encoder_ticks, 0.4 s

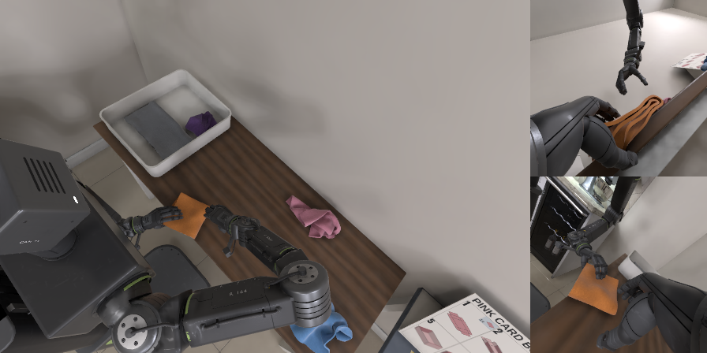R joints 108 37 -147 122 8 11 60, 348 -66 903, -2 19 -98, -10 98 19, 67, tips 13 1 105, 17 83 106, 4 78 105, -10 79 102, -23 79 90. L joints -3 45 -82 103 -115 -65 130, 266 66 805, 77 -42 -47, -42 22 -88, 54, tips 13 -7 105, 18 -74 106, 3 -74 106, -11 -72 102, -23 -73 92. Torso joints 757. Base. Camera 188 -304 1828, 40 24 -89, 70 -70 13
3280,2473,370,3433,2140,2170,2726,67,13,1,105,17,83,106,4,78,105,-10,79,102,-23,79,90,2015,2555,1118,3224,737,1306,3532,54,13,-7,105,18,-74,106,3,-74,106,-11,-72,102,-23,-73,92,757,0,0,2048

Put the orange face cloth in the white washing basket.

3278,2492,368,3425,2135,2186,2718,65,13,1,105,17,78,106,4,78,105,-10,79,102,-24,79,90,2013,2560,1119,3236,739,1309,3526,47,13,-13,104,18,-70,105,3,-69,106,-11,-67,102,-23,-69,92,757,0,0,2048
